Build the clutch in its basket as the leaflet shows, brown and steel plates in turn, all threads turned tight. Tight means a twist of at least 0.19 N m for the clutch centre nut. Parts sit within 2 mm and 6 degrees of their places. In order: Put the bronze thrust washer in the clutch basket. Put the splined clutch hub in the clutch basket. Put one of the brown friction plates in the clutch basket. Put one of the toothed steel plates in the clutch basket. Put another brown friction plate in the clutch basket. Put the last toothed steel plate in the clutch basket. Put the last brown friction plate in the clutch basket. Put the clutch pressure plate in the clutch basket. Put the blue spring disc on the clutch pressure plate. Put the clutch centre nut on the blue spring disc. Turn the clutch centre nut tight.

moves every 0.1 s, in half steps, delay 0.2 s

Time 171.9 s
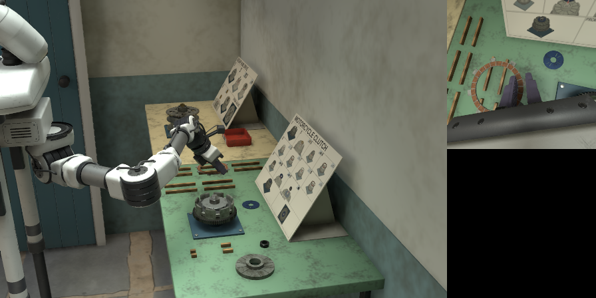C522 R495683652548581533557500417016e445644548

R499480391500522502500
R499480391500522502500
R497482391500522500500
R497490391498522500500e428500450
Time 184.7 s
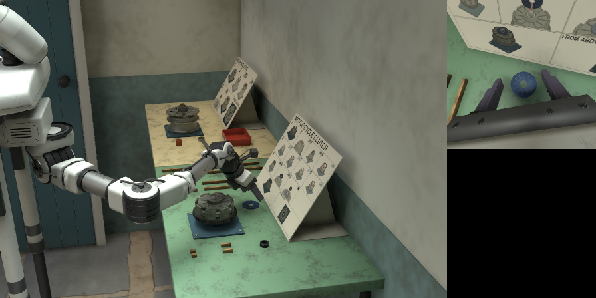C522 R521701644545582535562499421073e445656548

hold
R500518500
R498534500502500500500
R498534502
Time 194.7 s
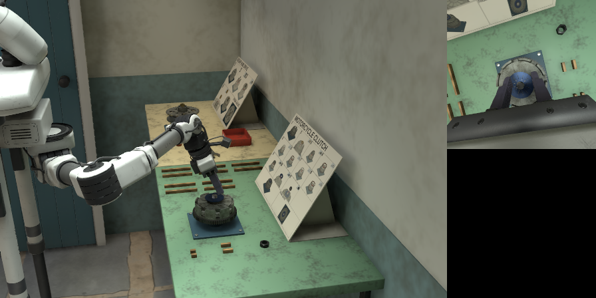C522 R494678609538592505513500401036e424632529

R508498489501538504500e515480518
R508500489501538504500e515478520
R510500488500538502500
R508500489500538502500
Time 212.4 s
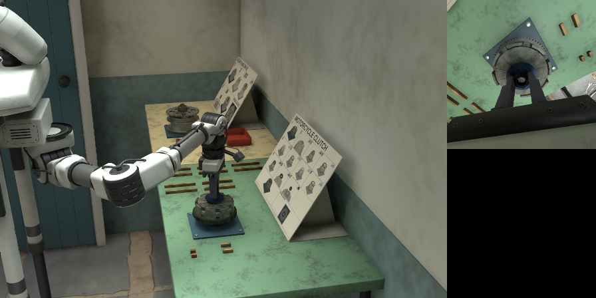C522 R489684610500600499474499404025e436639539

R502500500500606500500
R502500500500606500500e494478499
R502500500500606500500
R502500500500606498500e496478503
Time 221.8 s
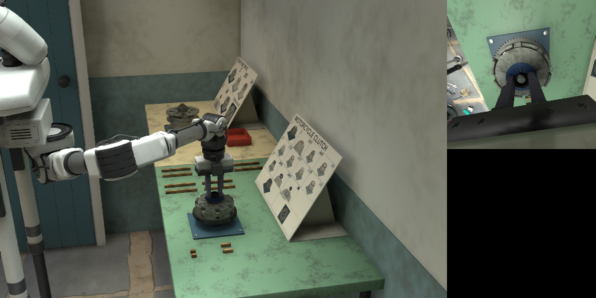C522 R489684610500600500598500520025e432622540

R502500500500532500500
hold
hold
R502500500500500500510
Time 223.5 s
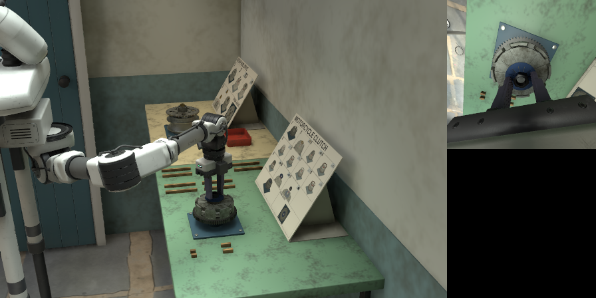C522 R489684610500600500564500576035e434629539

R500500498498390500500e504518499
R500500500498390500500
R500498500500390500500e507516503
R500500500500390502500
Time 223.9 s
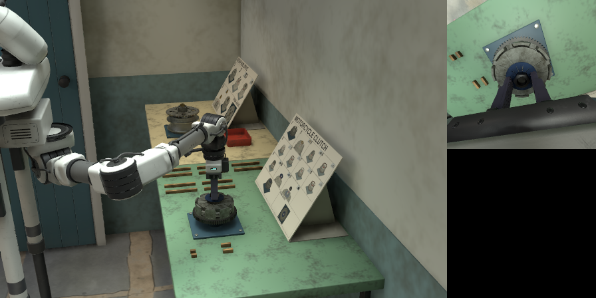C522 R489684610500600500487500599035e435634539

R500500500500390500500e504514501
R500500502500390500500
R500500500500390500500e504516501
R500500500500390500500
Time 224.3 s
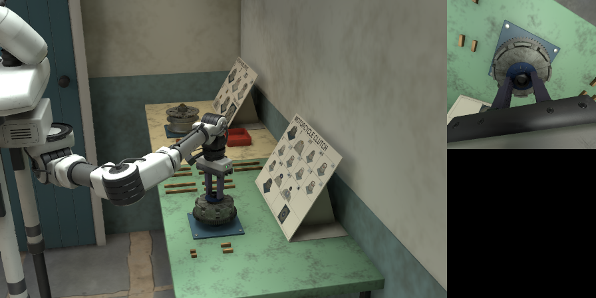C522 R489684610500600500418500557035e436638539

R500500500500390500500e500500500
R500500500498388500500e498478502
R500500500500390500500e496482499
R500500500500390500500
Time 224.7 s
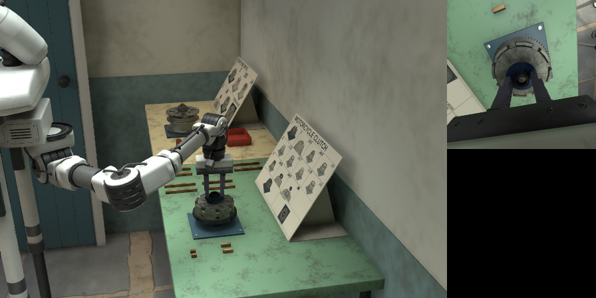C522 R489684611499600500403499478035e437641539

R500500498500390500500e502514500
R500500500500390500500
R500500500500392500500e498494498
R500500500500400500500e496474501
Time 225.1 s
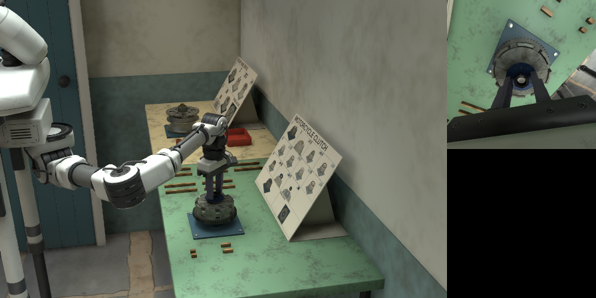C522 R489684610499600499451499413035e437640539

R500498500500414500500
R500500500500448500500
hold
hold
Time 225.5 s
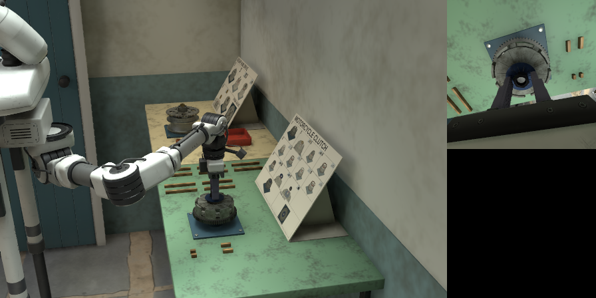C522 R489684610500600499523499403035e436639539

R500498500500500500477
R500500500
hold
hold
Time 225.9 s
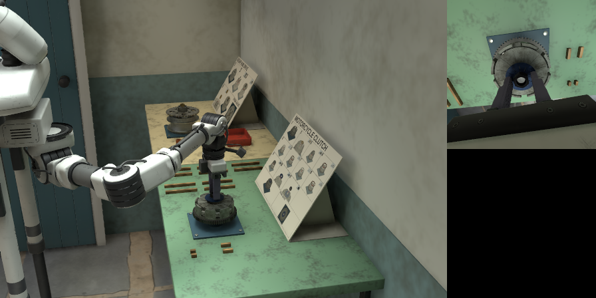C522 R489684610500600499531499405035e437639539

R500500500500508500500
R500500500500538500500e498488500
R500500500500570500500
R500500500500592500500e496484499
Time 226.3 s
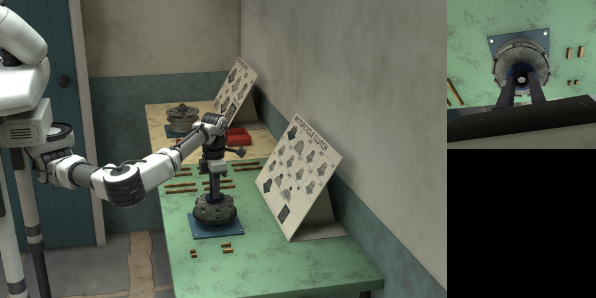C522 R489684610500600499529500404025e437639539

R500500500500604500500
R500500500500610500500e494480499
R500500500500610498500
R500500500500610498500e494476501
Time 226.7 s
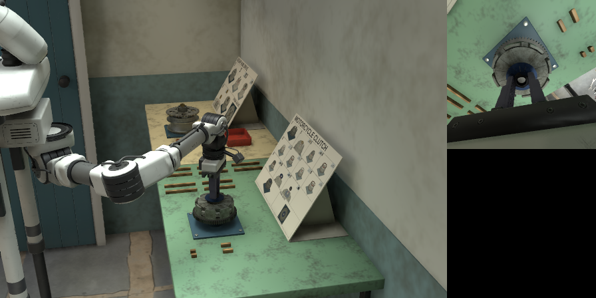C522 R489684610499600500466499406025e436636539

R500500500500610500500
R500500502500610500500e496478503
R502500502500610500500
R502500502500610500500e494474503
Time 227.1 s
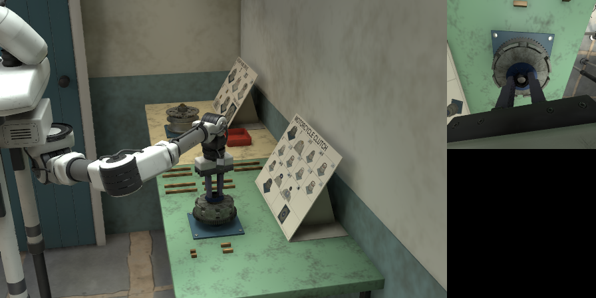C522 R489684610499600500407499462025e435632539

R502500502500612498500
R502500502500612498500e493472505
R502500502500610498500
R502500502500610498500
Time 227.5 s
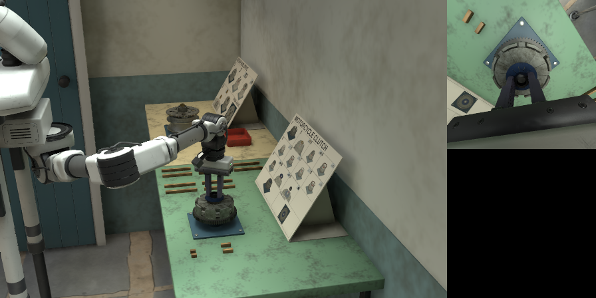C522 R489684610499600500410500544025e434626540

R502500502500610498500e500496502
R502500502500610498500
R502500502500610498500
R502500502500610500500e502504500
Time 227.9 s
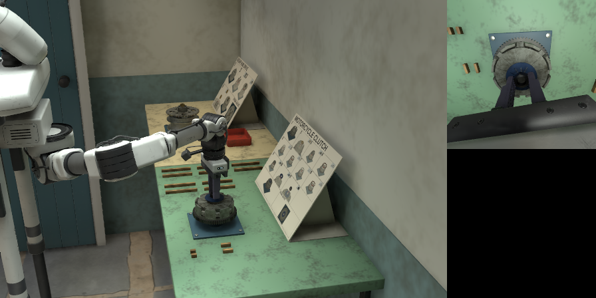C522 R489684610499600500472500596025e433623540

R502500502500610500500
R502500502500610500500
R502500500500610500500e502504500
R502500500500610500500
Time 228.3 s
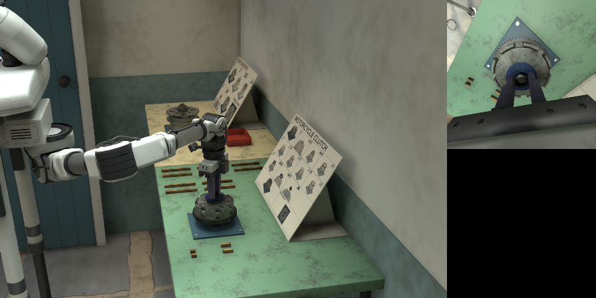C522 R489684610499600500552500586025e432623540

R502500500500610500500
R502500500500602500500
R502500500500586500500e495474509
R502500500500550500500
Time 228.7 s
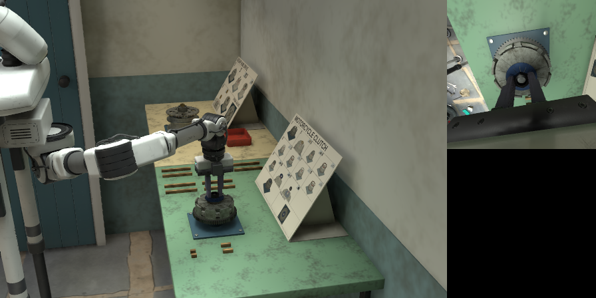C522 R489684610500600500598500519025e432621541

hold
R502500500500502500500
hold
R502500500500500500510
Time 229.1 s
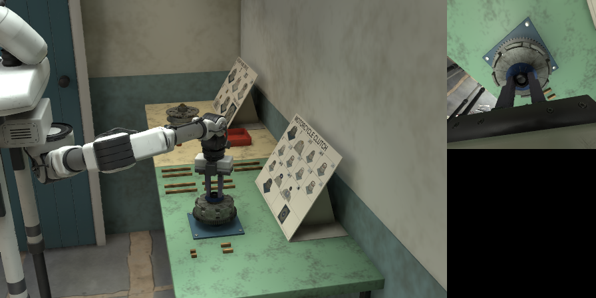C522 R489684610500600500598500479025e431618541

hold
hold
hold
hold
hold
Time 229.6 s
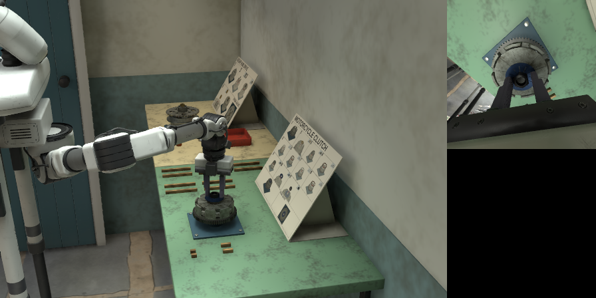C522 R489684610500600500598500478035e431618542

R500500500500494500500
R500500500500464500500
R500500500498430500500e505518495
R500500500500406500500
R500500500500394500500e505526493
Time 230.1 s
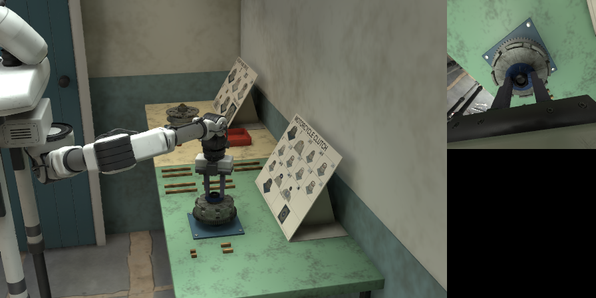C522 R489684610500600500599500490035e432619541

R500502500500390500500
R498500500500390500500e505526495
R500500500500390500500
R500500498498390500500e506522497
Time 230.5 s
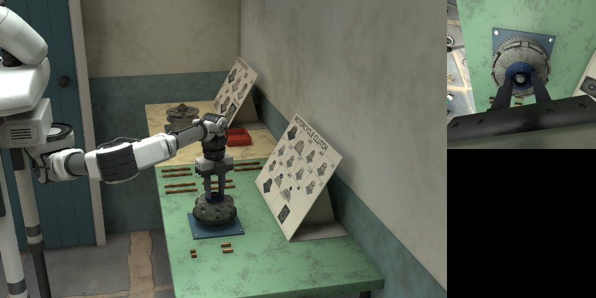C522 R489684610500600500579500561035e433625540

R500500500498390500500
R500500500500390500500e506520499
R500500500500390500500
R500500500500390500500e504518499
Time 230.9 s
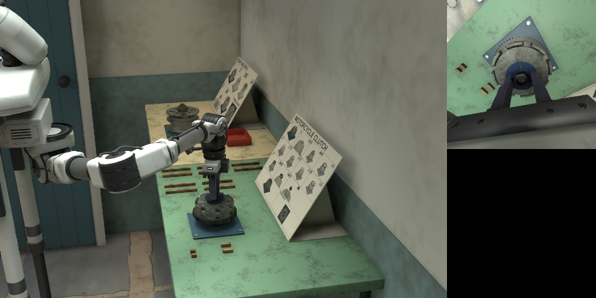C522 R489684610500600499508501600035e435630539

R500500500500390500500
R500500500498390500500e504518499
R500500500498390500500
R500500500500390500500e504514501
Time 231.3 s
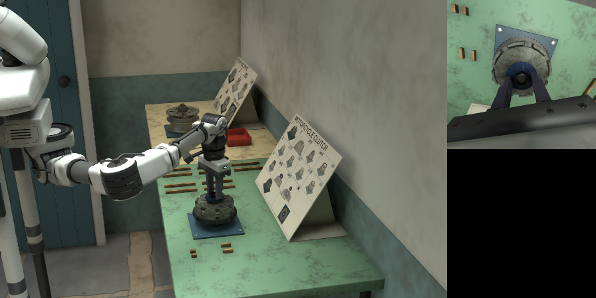C522 R489684610500600500431500573035e435635539

R500500500500390500500
R500500500500390500500e504516501
R500500500500390500500
R500500500500390500500e502508502
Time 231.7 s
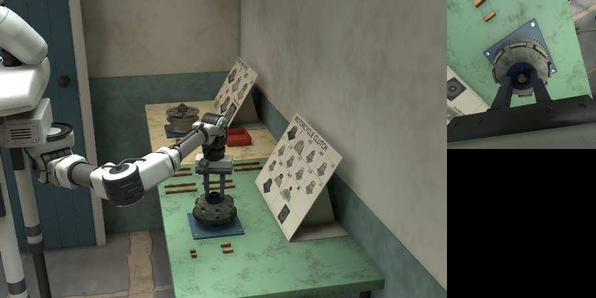C522 R489684610500600500400500498035e436639539

R500500500498388500500e498480502
R500500500498388500500e496480499
R500498500500390500500e500498500
R500500500500392500500
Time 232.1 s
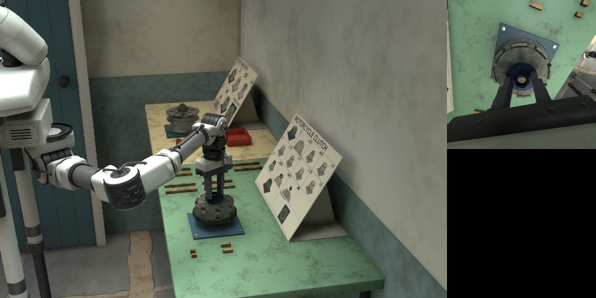C522 R489684610500600499434499425035e437639539

R500500500500400500500e502514500
R500500500500416500500
R500500500500450500500
R500500500500482500500
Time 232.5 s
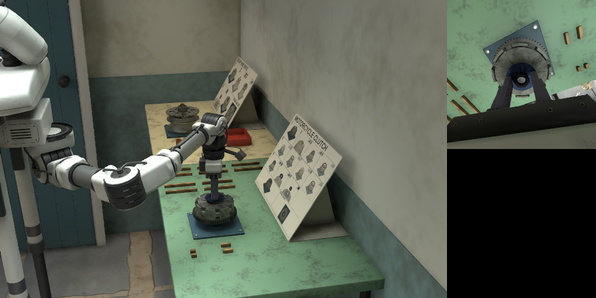C522 R489684610500600499509500400035e437641539

R500500500
R500500500500500500477
hold
hold
hold
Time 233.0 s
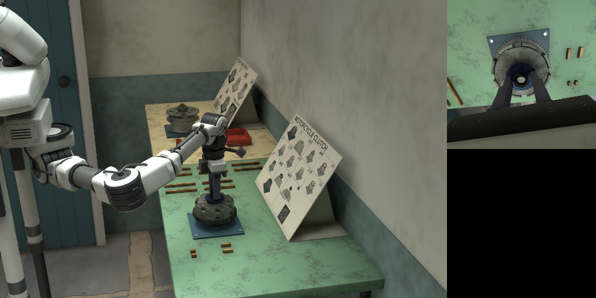C522 R489684610500600499531500405035e437642539

hold
hold
R500500500500506500500
R500500500500536500500e498492498
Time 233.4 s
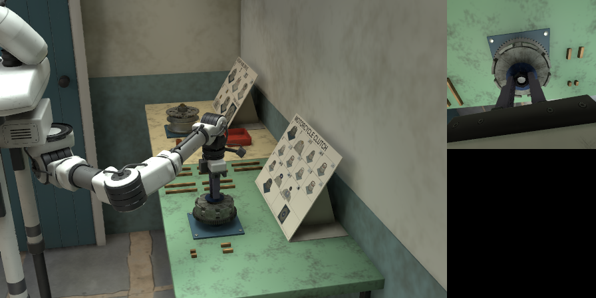C522 R489684611500600500531500405025e437642539

R500500500500572500500
R500500500500594500500e496482499
R500500500500604500500
R500500500500610500500e496484499
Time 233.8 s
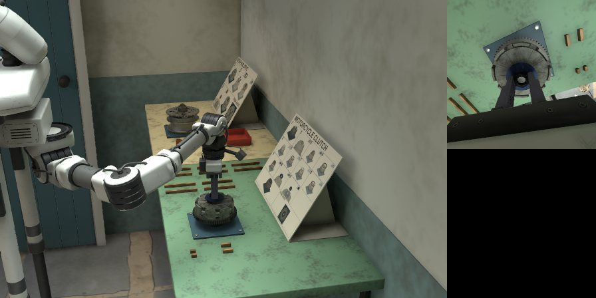C522 R489684610500600500495500400025e437641539

R500500500500610500500
R500500500500610500500e498482502
R500500500500610500500
R500500500500610500500e494478499
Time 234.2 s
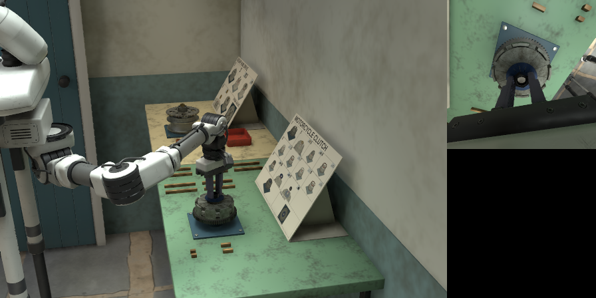C522 R489684610500600500423499436025e436637539

R500500502500610500500
R502500502500610500500e496478503
R502500502500610498500
R502500502500612498500e494474503
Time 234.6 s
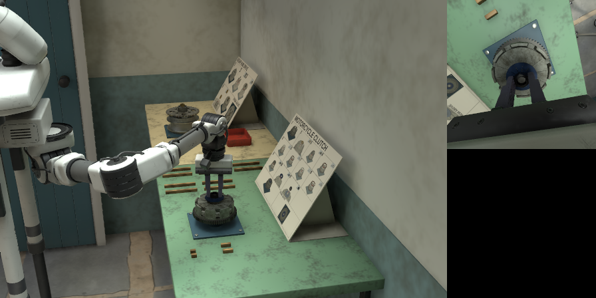C522 R489684610499600500401499513025e435633539

R502500502500612498500
R502500502500610498500e495474505
R502500502500610498500
R502500502500610498500e493470505
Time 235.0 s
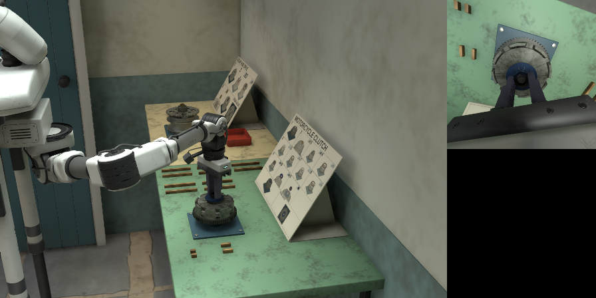C522 R489684610499600500444500583025e434628539

R502500502500610498500
R502500502500610498500e500496502
R502500502500610498500
R502500502500610498500
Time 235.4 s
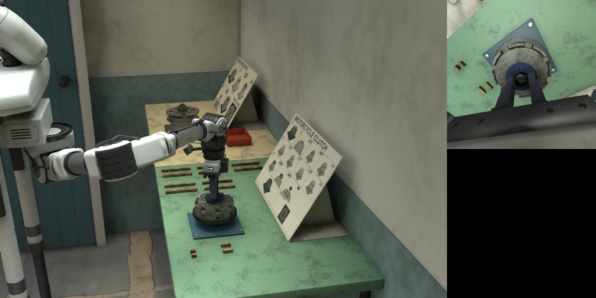C522 R489684610499600500523500597025e433623540

R502500500500610500500e502502502
R502500500500610500500
R502500500500610500500
R502500500500602500500
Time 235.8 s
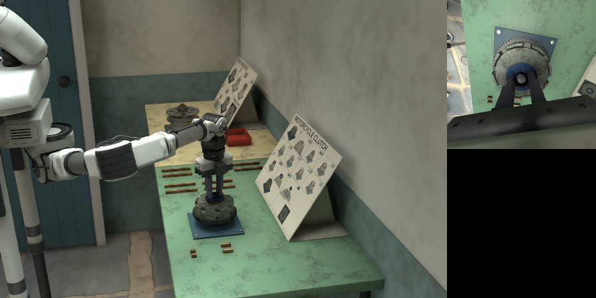C522 R489684610499600500587501549025e433623540

R502500500500586500500
R502500500500550500500
hold
R502500500498502500500
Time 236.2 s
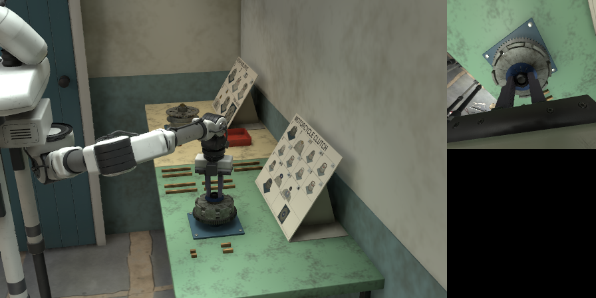C522 R489684610500600500598500482025e432620541

hold
hold
R502500500500500500510
hold
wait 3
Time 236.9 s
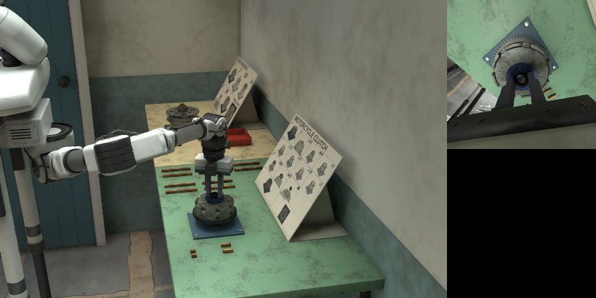C522 R489684610499600500598501478025e432619541

hold
R498500500500492500500
R500500500500462500500e502504500
R500500500500430500500
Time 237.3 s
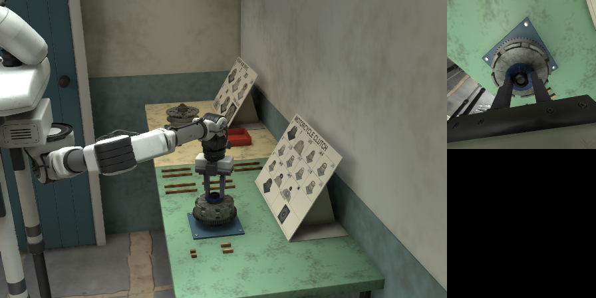C522 R489684610499600500598500478035e432619541

R500500500500408500500
R500500498500396500500e505526493
R500500500500390500500
R500500500498388500500e505524495
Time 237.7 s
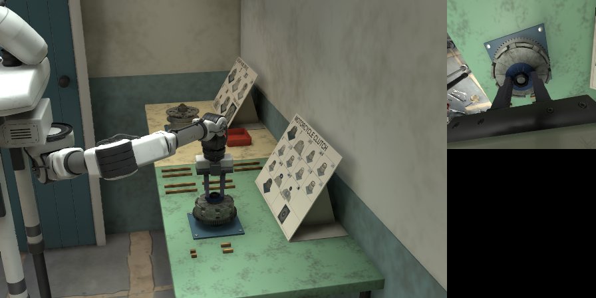C522 R489684610500600500597500524035e433623540

R500502500500390500500
R500500500500390500500e506524497
R500500500500390500500
R500498500500390500500e506522499
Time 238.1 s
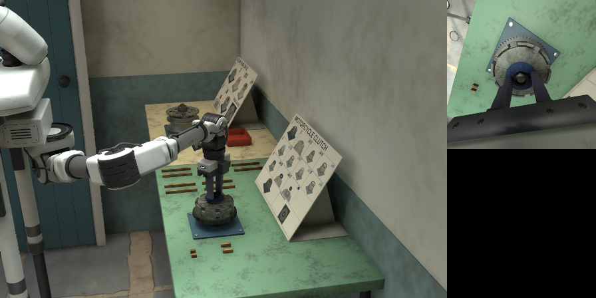C522 R489684610500600500547500588035e434629539

R500500498498390500500e504516499
R500500500498390500500
R500500500500390500500e504518499
R500500500500390500500
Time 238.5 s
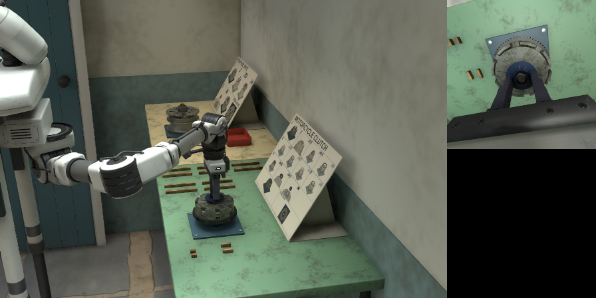C522 R489684610500600500467500594035e435633539

R500500500500390500500e502516498
R500500500500390500500
R500500500498390500500e504514501
R500502500498390500500
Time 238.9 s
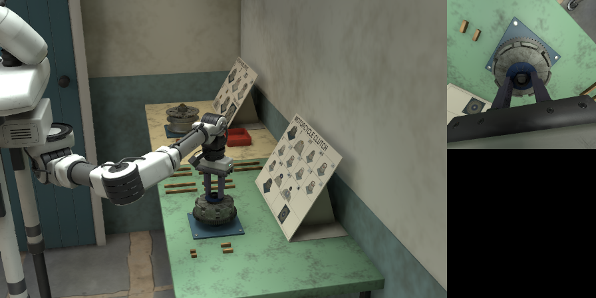C522 R489684610500600500408500539035e436637539

R500500500500390500500e502514500
R500500500500390500500e500502500
R500500500500388500500e496482499
R500500500500388500500e498486500
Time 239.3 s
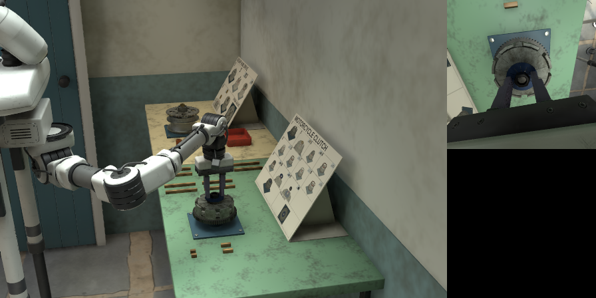C522 R489684610500600500409500458035e437641539

R500498500500390500500
R500500500500392500500e502514500
R500500502500400500500
R500500500500416500500e502506502
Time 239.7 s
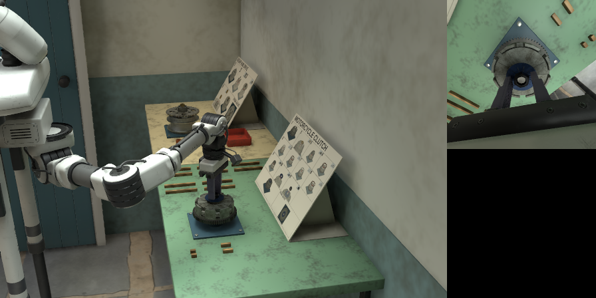C522 R489684610500600500471500404035e437640539

R500500500500450500500
R500500498500482500500
hold
R500500500500500500477
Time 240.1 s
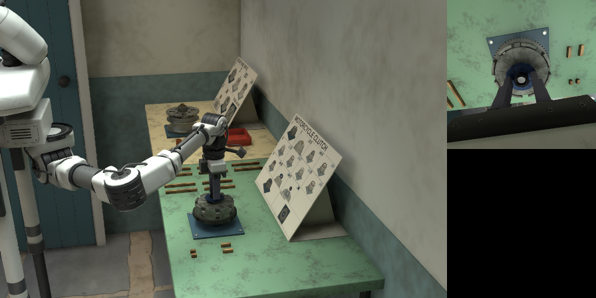C522 R489684610500600500529500404035e437642539

hold
hold
hold
hold
hold
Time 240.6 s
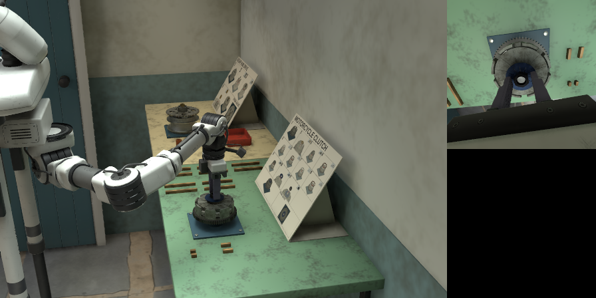C522 R489684610500600500531500405031e437642539

R500500500500506500500
R500500500500536500500
R500500500500570500500e500490502
R500500500500594500500
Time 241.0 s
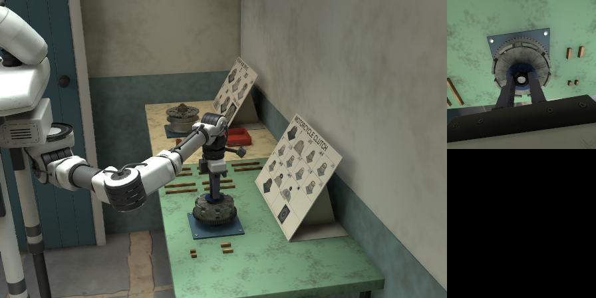C522 R489684611500600500529500404025e437642539

R500500500500606500500e496484499
R500500500500608500500
R500500500500608500500e496484499
R500500500500610500500
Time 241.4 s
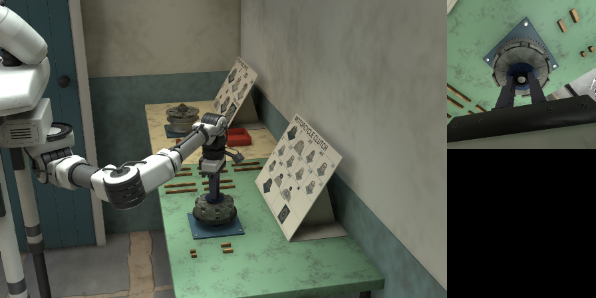C522 R489684610500600500465500406025e436639539

R500500500500610500500e496478501
R500500500500610500500
R502500502500610500500e496478503
R502500502500610500500
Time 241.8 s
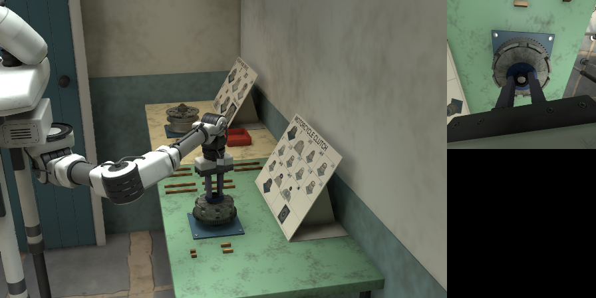C522 R489684610500600500408500462025e436636539

R502500502500610500500e496478503
R502500502500610500500
R502500502500610500500e494474503
R502500502500610500500
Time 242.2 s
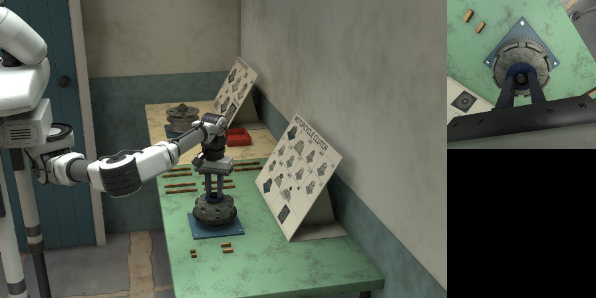C522 R489684610500600500409500542025e435631539

R502500502500610500500e495474505
R502500502500610500500
R502500502500610498500e495470507
R502500502500610498500
